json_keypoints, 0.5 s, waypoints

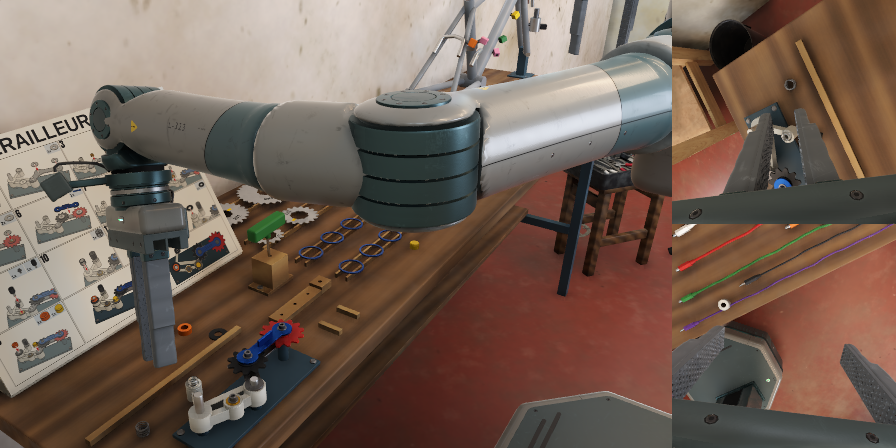R 326 -500 1009, 0 0 -100, -56 -83 0, 128. L 483 715 867, -27 26 -93, 89 -30 -35, 25. Base. Camera 3 1075 1323, 49 -74 -46, -83 -56 0
{"right": {"points": [326.1, -500.1, 1129.2, 368.2, -438.9, 1009.3, 284.6, -561.1, 1009.0]}, "left": {"points": [515.4, 683.6, 978.4, 502.5, 708.1, 859.6, 462.7, 721.4, 875.0]}, "base": [0.0, 0.0, 0.000]}

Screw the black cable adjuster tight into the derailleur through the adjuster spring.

{"right": {"points": [326.1, -500.6, 1129.0, 368.1, -439.4, 1009.1, 284.5, -561.5, 1008.8]}, "left": {"points": [540.1, 622.4, 935.6, 506.1, 683.6, 835.6, 468.9, 660.1, 843.9]}, "base": [0.1, 0.5, -0.001]}
